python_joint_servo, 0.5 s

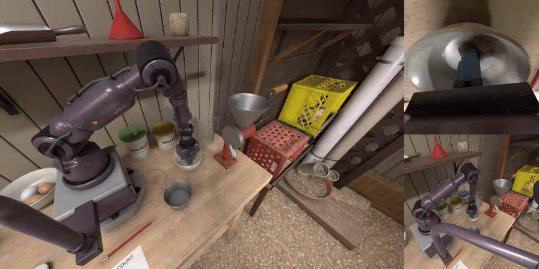R joints 31 54 29 119 -67 26 -36, 333 -25 24, 0 0 -100, 100 -2 0, 0. Camera 122 -412 537, 47 62 -63, 80 -60 0
arm.servo_j([0.536, 0.943, 0.514, 2.079, -1.166, 0.447, -0.635])
arm.gripper.move(0.000)

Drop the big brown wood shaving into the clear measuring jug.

arm.servo_j([0.547, 0.948, 0.523, 2.086, -1.196, 0.451, -0.726])
